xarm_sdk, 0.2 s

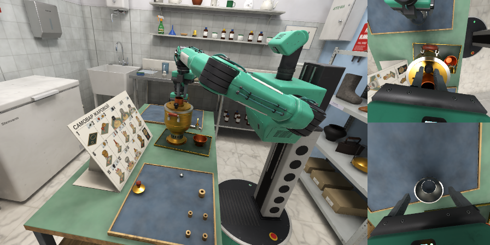R 563 -237 89, 0 0 -100, -98 21 0, 102. L 548 -49 262, 0 0 -100, -93 36 0, 27. Base. Camera 557 852 541, -3 -90 -44, -100 0 8
right.set_servo_cartesian([563.0, -236.8, 89.3, 179.8, 0.2, -102.1])
right.set_gripper_position(789)
left.set_servo_cartesian([548.4, -48.6, 261.7, 180.0, 0.1, -111.3])
left.set_gripper_position(208)
base.move(0.0, 0.0, 0.0)

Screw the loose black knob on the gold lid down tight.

right.set_servo_cartesian([563.2, -236.9, 89.0, 179.9, 0.1, -102.1])
left.set_servo_cartesian([549.2, -48.7, 270.8, 180.1, 0.4, -83.2])
